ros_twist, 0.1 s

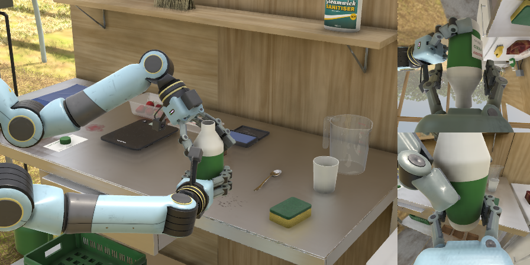R 662 81 182, 43 90 -9, 90 -43 0, 61. L 660 51 243, 45 -53 -72, 76 65 1, 86. Camera 457 -1163 791, 13 92 -37, 99 -15 -1

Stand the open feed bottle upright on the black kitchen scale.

right_twist: {linear: {x: 0.000, y: 0.000, z: 0.000}, angular: {x: 0.00, y: 0.00, z: 0.00}}
right_gripper: {position: 0.052}
left_twist: {linear: {x: 0.000, y: 0.000, z: 0.000}, angular: {x: 0.00, y: 0.00, z: 0.00}}
left_gripper: {position: 0.086}
